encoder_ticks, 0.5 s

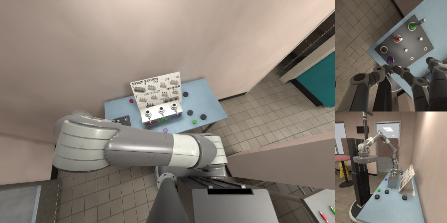R joints -94 51 -26 92 14 51 68, 219 577 165, 3 -1 -100, 90 -43 3, 6, tips 0 -16 175, 30 99 175, 0 14 177, -30 98 175. Torso joints 884. Base. Head 0 63. Camera 3 157 945, 45 0 -89, -1 -100 0
976,2625,1747,3095,2208,2627,2822,6,0,-16,175,30,99,175,0,14,177,-30,98,175,884,0,0,2048,2043,2767

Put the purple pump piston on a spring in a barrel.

1070,2451,1735,3308,2214,2578,2669,0,0,5,165,30,97,176,0,-19,159,-30,94,176,883,0,0,2048,2043,2767
